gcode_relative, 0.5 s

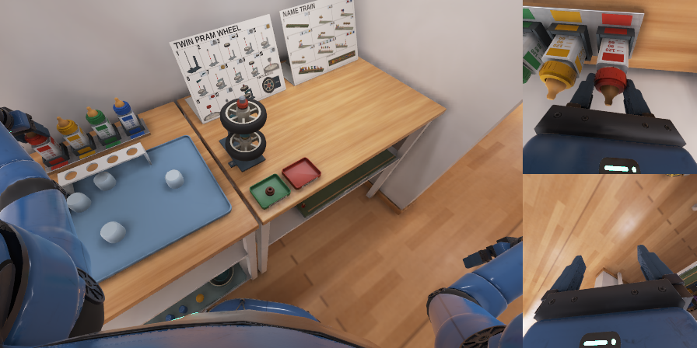R 366 -642 710, 0 0 -100, 0 100 0, 94. L 542 796 904, 43 26 -87, -53 85 -1, 52. Base. Head 7 55. Camera 101 9 1448, 57 7 -82, 12 -99 0

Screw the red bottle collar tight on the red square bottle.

T2 G91 G1 X0.0 Y-0.4 Z0.5 A0.3 B0.1 C-18.3 S64.4
